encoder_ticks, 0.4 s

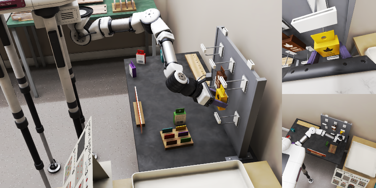R joints 23 105 111 80 -50 -81 76, 726 -545 1000, 84 -12 -53, -14 -99 0, 56. Torso joints 652. Base. Camera 211 -1351 1769, 17 76 -62, 97 -26 -5
2314,3240,3309,2953,1484,1130,2912,56,652,0,0,2048

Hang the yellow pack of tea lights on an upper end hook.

2316,3224,3310,2898,1492,1164,2945,52,653,0,0,2048
